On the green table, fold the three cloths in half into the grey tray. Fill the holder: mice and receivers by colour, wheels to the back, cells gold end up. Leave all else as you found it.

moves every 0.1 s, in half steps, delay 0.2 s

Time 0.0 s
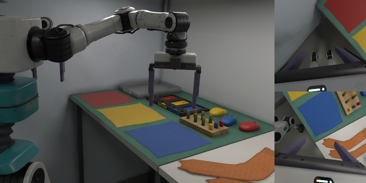C516 R528574467500600500599500487128e486507530 L390583581500600500599500488128e316518570

hold
B500500496
B500500484
B500500469
R501502496 B500500455
L504500499 B500500444
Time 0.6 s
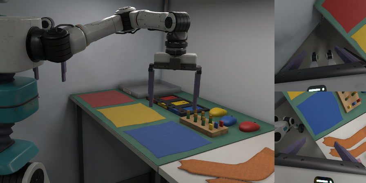C516 R527574464500600500599500485128e487507528 L392583581500600500599500486128e318518571

R500500498 B500500437
B500500432
B500500431
B500500434
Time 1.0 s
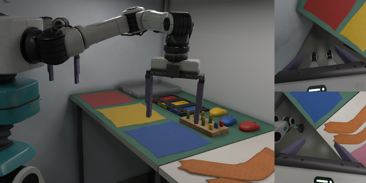C516 R524574438500600500595500469128e495507508 L410583576500600500595500469128e335518578

B500500441
B500500451
B500500463
L498500500 B500500477
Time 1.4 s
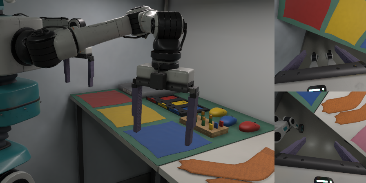C516 R512574405500600500586500449128e500507482 L432583565500600500586500449128e357518583

R500500502
R501500504 L498500502
hold
hold
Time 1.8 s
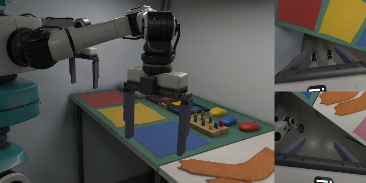C516 R508575397500600500583500444128e500507472 L437583561500600500583500444128e366518584

hold
R510494503496496499500 L500500500
R521488507490492499500
R534480512484488498500
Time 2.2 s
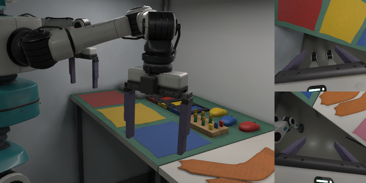C516 R509575398500600500583500444128e500507473 L437583561500600500583500444128e365518584

R545476516477486497500
R556472525473482498500
R561470532471480496500
R561472536471478496500
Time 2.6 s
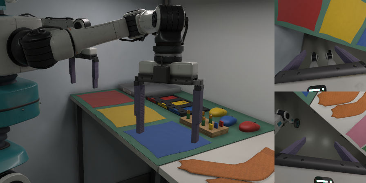C516 R517570401502599485588491454128e497509481 L437583561500600500583500444128e365518584

R560474540473478496500
R559476545473478496500
R557478547471478496500
R555480547471478496500
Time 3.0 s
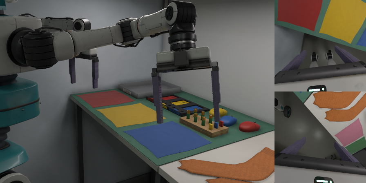C516 R531564409509593465594481472128e490516495 L437583561500600500583500444128e365518584

R553482547471478496500
R551484548471478496500
R549484546471478496500
R546484544471478496500
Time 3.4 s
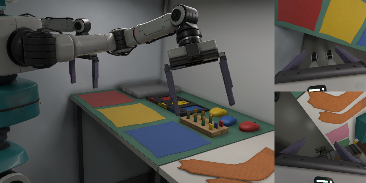C516 R543559420519583447596474494128e482526506 L437583561500600500583500444128e365518584

R544486544471480496500
R544486544469480494500
R544486542469480494500
R544486542469480496500
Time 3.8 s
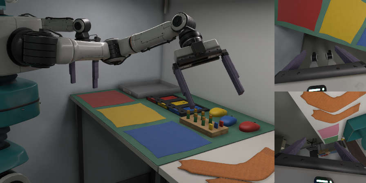C516 R554556430530568434595473515128e475536511 L437583561500600500583500444128e365518584

R542488543471480496500
R542486545471480494500
R543486547469480492500
R541486547469480494500
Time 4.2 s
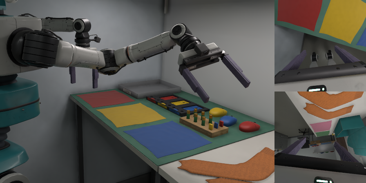C516 R564553439543550425590476536128e469546513 L437583561500600500583500444128e365518584

R541486547471480494500
R539486549471478494500
R539486551471478492500
R538486553471480492500
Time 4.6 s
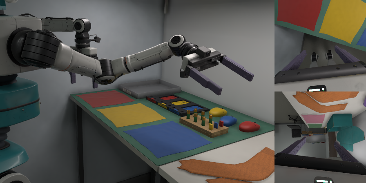C516 R573549450557530423582483554128e466556511 L437583561500600500583500444128e365518584

R538486553471480492500
R536486554471478492500
R534488556471478492500
R532486556471480492500
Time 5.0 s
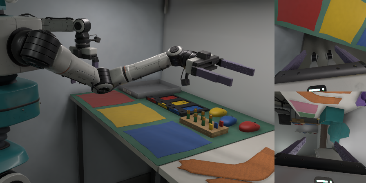C516 R581546462570510429572493569128e464564508 L437583561500600500583500444128e365518584

R532486558472480490500
R530486558472478490500
R528490559471478492500
R526488559471478492500
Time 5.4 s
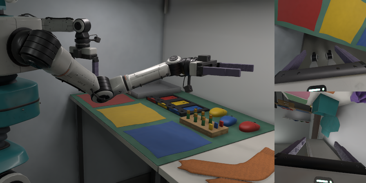C516 R588544473579492439561503579128e464571503 L437583561500600500583500444128e365518584

R522488562471478492500
R520488560470478490500
R518492556475480491500
R511496535485488496500
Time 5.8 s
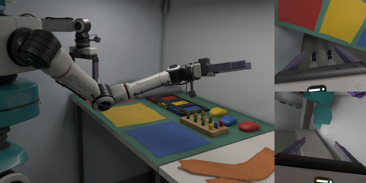C516 R594541488587474459547521586128e465577496 L437583561500600500583500444128e365519584

R504498512494494499500
hold
R500500498500500500500
hold
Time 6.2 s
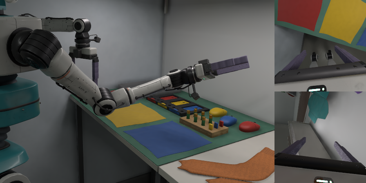C516 R596540494589467469540529587128e467580492 L437583561500600500583500444128e365519584

R501498504498500498500
R505494524489492495500
R510494545479484493500
R511494555475482493500
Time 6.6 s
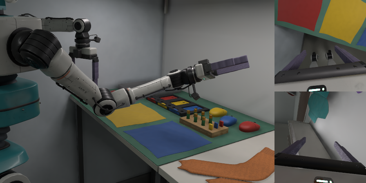C516 R596540494589467469541529587128e467580491 L437583561500600500583500444128e365519584

R510496557473480494500
R506496558473480494500
R504498556473482494500
R502500556471482492500
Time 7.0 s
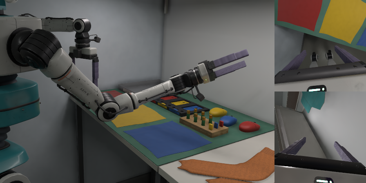C516 R599538507590458491530545584128e470582485 L437583561500600500583500444128e365518584

R499502555471480494500
R495502555471480494500
R493504555473482494500
R491506554473482494500
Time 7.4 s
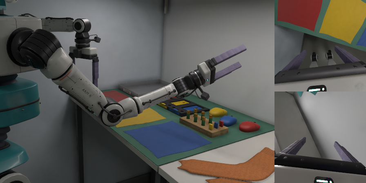C516 R599538519588454513521561576128e474584477 L437583561500600500583500444128e365519584

R489508552471482494500
R487510552471482496500
R487512552471482496500
R485514551469484496500
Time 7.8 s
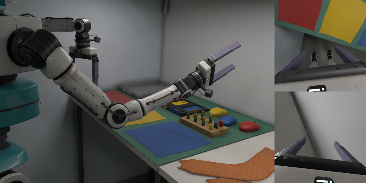C516 R597540531583455534515576564128e479583469 L437583561500600500583500444128e365519584

R482514549469484496500
R478514549471484496500
R478516547471484498500
R476518546469484498500
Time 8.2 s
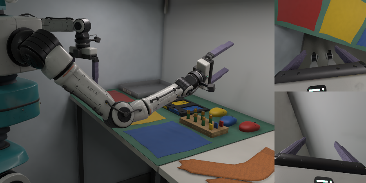C516 R594543542577462551510587548128e483581462 L437583561500600500583500444128e365519584

R474518544469484498500
R471516542469484498500
R473516538472486500500
R483510523482492500500
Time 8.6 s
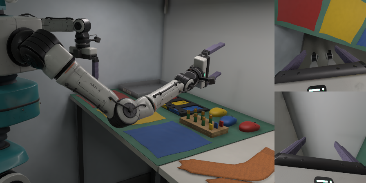C516 R589547553569477569507596525128e487577457 L437583561500600500583500444128e365519584

R493504507494496499500
hold
hold
R484506516486494502495 L508500497502504498495
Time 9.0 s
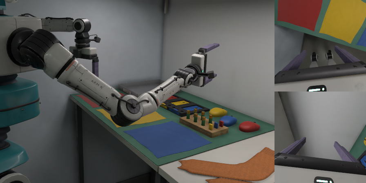C516 R585549557565485575506599515128e490574454 L437583561500600500583500444128e365519584

R468512535472488502490 L515502494504506497490
R460512536468484500500 L519502493504508497500
R458514532468484500485e526462484 L520502495503508495485
R455514528468486500500e523464489 L519502493503508495500
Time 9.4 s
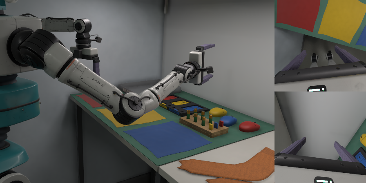C516 R581551562560496580505600502120e492572453 L439583560501600502581500442128e367518584

R451514527466486501496e520466495 L517502494504508497496
R451516523466484501500 L517502494504508497500
R448518519468484500495 L519502493503508495495
R448518515467484498500 L520502495503508495500
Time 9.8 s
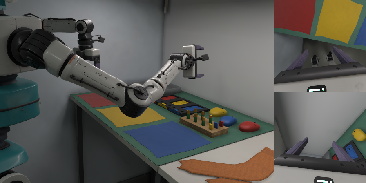C516 R571554568551517584505597477109e497565451 L443584559504600504577500437109e370518582

R445520513467484498495 L517502494503508495495
R445522510468486500500 L517502494503508495500
R445524508468486500495 L519502493503508495495
R445526508468484500500 L519502493504508497500
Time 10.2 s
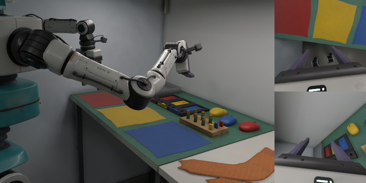C516 R561558571543535583509590457099e499559452 L447584558507600506574499432099e372519580

R446530505468484500495 L519502493504508497496
R446530505468484500500 L519502493503508495500
R446532505468484500495 L517502494503508495495
R446532505468484500500 L517502494503508495500
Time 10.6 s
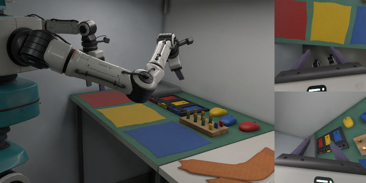C516 R549564573534556576515577437089e501555457 L451585556510599508569499428090e375519578

R446534505468484500495 L519502493501508496495
R446532507468486500500 L519502493502508498500
R446530507467486498495 L519500493504508497495
R446526505467484498500 L519502493505508495500
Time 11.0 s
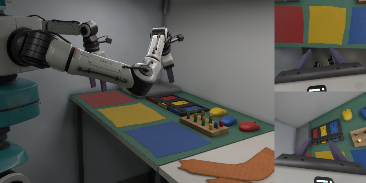C516 R535572574524575562525557421079e501551465 L456585555514599510564499423080e377519577

R448524505467484496496 L519502493503508495495
R448518505467484496500 L519502493503508495500
R448514503467486496495 L519500493503508495495
R450508501469486494500 L517502494503508495500
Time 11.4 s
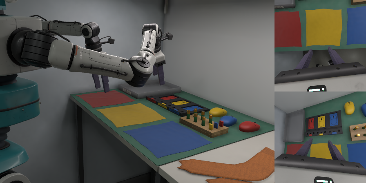C516 R523578576519588543536535413070e498547477 L460585553517598511559499419070e379520575

R454504500471486492497 L517502494503508495497
R461500497473488494500 L517502494504508497500e509494491
R469496496477490493500 L513500494502506498500
R479496497483492494500 L510500497502504498500
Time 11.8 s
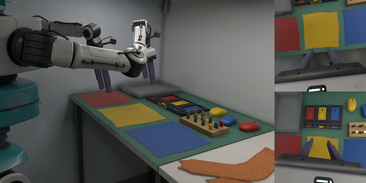C516 R513579576520595524546512412062e494542489 L464586551521597513554500416062e381520573

R486496498490496497500 L508500499
R492496499494498499500
R498500498498500498497
R500502500500500500497
